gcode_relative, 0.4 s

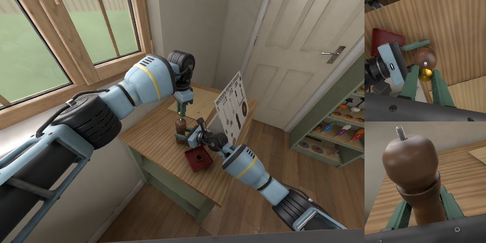R 609 -10 80, 58 75 -33, 79 -61 0, 46. L 605 -16 218, -1 1 -100, 91 41 0, 23. Base. Camera 182 -4 566, 72 -3 -69, -4 -100 0

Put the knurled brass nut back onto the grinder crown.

T1 G91 G1 X0.0 Y0.0 Z0.0 A0.0 B0.0 C0.0 S36.3
T2 G91 G1 X-0.2 Y0.8 Z-20.7 A0.1 B-0.3 C2.4 S0.1
